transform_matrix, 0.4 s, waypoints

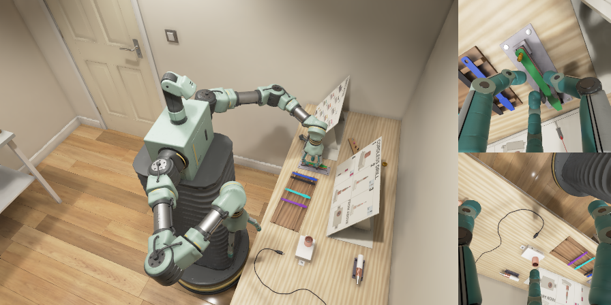R 343 -302 1067, 0 0 -100, 0 100 0, 142, tips 0 -82 147, 71 41 147, -71 41 147. L 556 301 848, 0 0 -100, 11 99 0, 26, tips 0 22 146, 18 -11 146, -18 -10 146. Base. Camera 560 -822 2101, -26 63 -73, 95 30 -8
right matrix: -1.000 0.002 -0.003 0.343 0.002 1.000 0.001 -0.302 0.003 0.001 -1.000 1.067; gripper: 0.142; thumb: 0.000 -0.082 0.147; index: 0.071 0.041 0.147; middle: -0.071 0.041 0.147
left matrix: -0.994 0.112 -0.002 0.556 0.112 0.994 0.003 0.301 0.003 0.002 -1.000 0.848; gripper: 0.026; thumb: 0.000 0.022 0.146; index: 0.018 -0.011 0.146; middle: -0.018 -0.010 0.146
base: 0.000 0.000 0.000

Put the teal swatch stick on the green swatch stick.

right matrix: -1.000 0.002 -0.002 0.343 0.002 1.000 0.000 -0.302 0.002 0.000 -1.000 1.067
left matrix: -0.990 0.138 -0.001 0.538 0.138 0.990 0.002 0.237 0.001 0.002 -1.000 0.880; gripper: 0.027
